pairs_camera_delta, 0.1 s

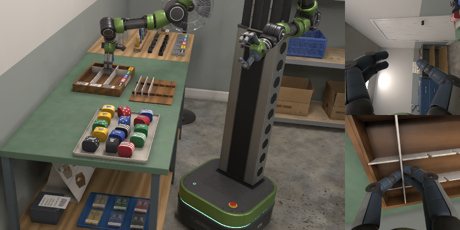R -331 -246 2272, -9 94 33, -13 32 -94, 0, tips 0 -8 145, 12 7 146, -12 7 146. L 266 -251 1675, -68 12 -72, -10 96 25, 55, tips 0 37 135, 12 -35 135, -12 -36 136. Base. Camera 845, 7 -89 -44

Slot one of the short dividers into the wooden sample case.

R: position x=+0 y=-3 z=-1 grip=+1 thumb thumb_x=+0 thumb_y=-2 thumb_z=+0 index index_x=+0 index_y=+2 index_z=+0 middle middle_x=+0 middle_y=+2 middle_z=+0 | L: position x=+0 y=+0 z=+0 rotation rx=+0.0 ry=+0.0 rz=+0.0 grip=-1 thumb thumb_x=+0 thumb_y=+0 thumb_z=+0 index index_x=+0 index_y=+0 index_z=+0 middle middle_x=+0 middle_y=+0 middle_z=+0 | base forward=+0 left=+0 turn_left=+0.0
